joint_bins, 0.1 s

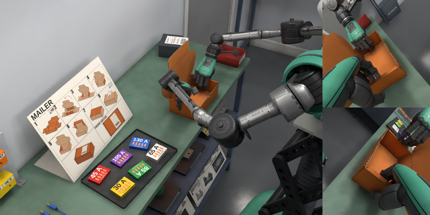R joints 65 10 -77 35 107 -67 -91, 547 -39 903, 5 1 -100, -19 98 0, 3, tips 16 44 121, 21 63 124, 4 63 123, -12 63 120, -27 65 109. L joints 42 41 -42 78 86 -73 -63, 508 193 963, 3 -1 -100, -18 98 -2, 32, tips 15 -24 124, 22 -70 125, 4 -71 124, -13 -71 121, -28 -73 109. Torso joints 392. Base. Camera -253 1230 2043, 49 -58 -65, -77 -64 -1

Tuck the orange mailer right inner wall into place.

128 126 129 124 128 128 126 0 128 128 128 128 128 128 128 128 128 128 128 128 128 128 128 128 128 128 128 128 128 128 105 128 128 128 128 128 128 128 128 128 128 128 128 128 128 128 128 128 128 128
